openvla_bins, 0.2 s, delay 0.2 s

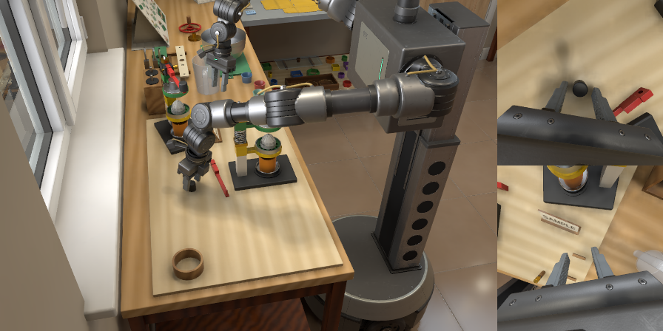R -111 -298 1761, -11 84 52, -71 -44 56, 42. L -183 54 1522, -19 66 73, 56 -53 63, 46. Base. Camera 1046, -2 -77 -63

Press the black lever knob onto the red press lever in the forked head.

128 128 128 128 128 128 97 128 128 128 128 128 128 106 128 128 128
